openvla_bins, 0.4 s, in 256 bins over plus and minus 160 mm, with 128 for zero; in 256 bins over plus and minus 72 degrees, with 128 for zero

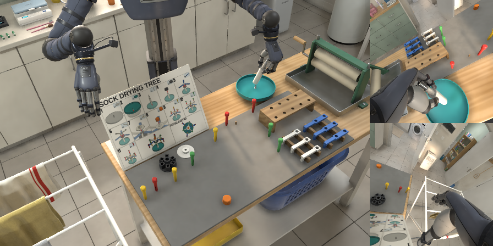R -302 -75 1212, 5 71 71, 12 70 -71, 96, tips 15 -12 123, 21 106 124, 4 106 125, -13 107 122, -28 104 102. L 354 -245 1581, -27 55 79, -55 -76 34, 18, tips 15 -27 124, 23 -60 126, 6 -60 125, -10 -42 57, -22 -42 51. Base. Camera 1984, -5 -71 -71

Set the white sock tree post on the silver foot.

128 128 128 128 128 128 255 128 128 128 128 128 128 128 128 128 128 128 128 128 128 128 131 131 138 129 125 126 9 128 128 128 128 128 128 128 128 128 128 128 128 128 128 128 128 128 128
